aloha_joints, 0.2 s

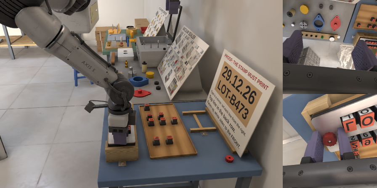R joints 36 101 -86 115 75 -42 -152, 227 -561 80, 0 0 -100, 13 99 0, 29. L joints 97 8 -82 97 98 -98 90, 444 -63 392, 0 0 -100, 0 -100 0, 94. Torso joints 326. Base. Camera 274 -1141 546, 3 88 -48, 100 -3 0
[1.694, 0.147, -1.429, 1.693, 1.713, -1.713, 1.565, 1.00, 0.637, 1.764, -1.497, 2.003, 1.310, -0.741, -2.650, 0.31, 0.326, 0.000, 0.000, 0.000]

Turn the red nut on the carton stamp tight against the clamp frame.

[1.694, 0.147, -1.429, 1.693, 1.713, -1.713, 1.565, 1.00, 0.637, 1.763, -1.497, 2.003, 1.310, -0.740, -2.650, 0.00, 0.326, 0.000, 0.000, 0.000]
